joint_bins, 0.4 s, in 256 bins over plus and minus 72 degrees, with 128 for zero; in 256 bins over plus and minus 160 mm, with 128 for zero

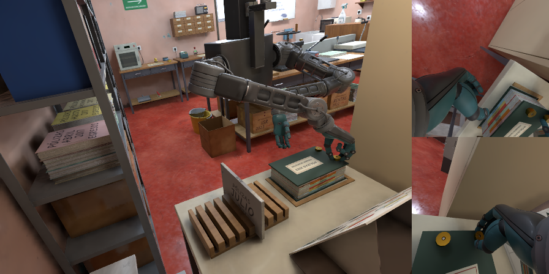R joints 102 37 -118 100 81 -33 23, 564 -68 85, 0 -1 -100, 68 74 -1, 15, tips 13 32 124, 24 62 125, 5 62 124, -10 43 56. L joints 64 25 -105 135 17 -82 -99, 343 -54 59, 80 -55 -25, 20 -14 97, 41, tips 15 -19 124, 21 -74 125, 4 -75 125, -13 -75 121. Torso joints 297. Base. Camera 918 -785 569, -78 43 -45, 54 83 -12

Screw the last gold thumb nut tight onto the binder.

114 126 145 136 83 87 204 1 128 129 128 128 128 128 128 128 128 128 128 128 128 128 128 128 128 129 128 108 128 128 128 128 128 128 128 128 128 128 128 128 130 128 128 128
